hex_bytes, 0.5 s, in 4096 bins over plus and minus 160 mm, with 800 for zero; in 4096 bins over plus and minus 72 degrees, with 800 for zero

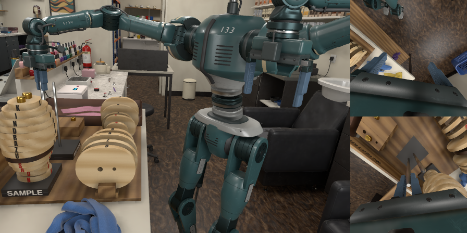R -475 243 918, 0 100 0, 90 0 -44, 13. L 223 133 555, 0 100 0, 66 0 -75, 110. Base. Camera 1324, 2 34 94, 100 -6 0

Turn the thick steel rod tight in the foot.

80B7FD7FB800800806C14800800800800800800000800800800
